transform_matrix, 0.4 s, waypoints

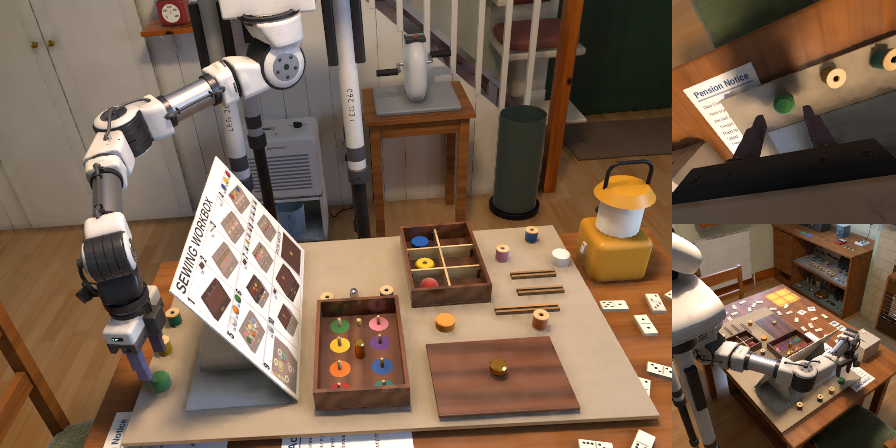R 797 -214 94, -1 0 -100, -99 12 1, 52. Base. Camera 1460 164 789, -83 -5 -56, 0 100 -9
matrix: -0.123 -0.992 -0.005 0.797 -0.992 0.123 0.003 -0.214 -0.003 0.005 -1.000 0.094; gripper: 0.052
base: 0.000 0.000 0.000

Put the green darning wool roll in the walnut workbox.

matrix: -0.124 -0.992 -0.002 0.797 -0.992 0.124 0.002 -0.214 -0.002 0.002 -1.000 0.047
